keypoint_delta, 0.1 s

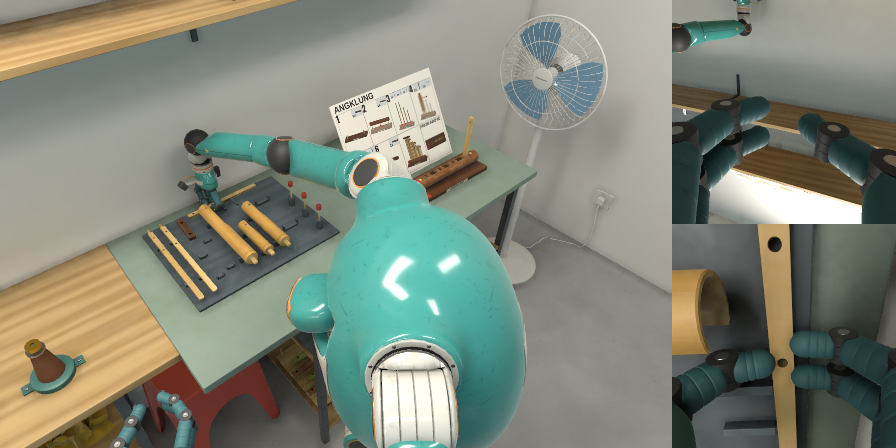R -403 954 1171, -2 100 1, -65 -2 76, 9, tips 0 -14 128, 12 12 130, -12 12 130. L -280 665 355, -36 2 93, -93 1 -36, 19, tips 0 19 145, 12 -18 146, -12 -17 146. Base. Camera 961, -1 66 75, 100 2 0

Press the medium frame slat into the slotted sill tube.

R500500500494500507505500494t500516489i500486492m500486492 L500500500504500502495500499i500500500m500500500 B500500500
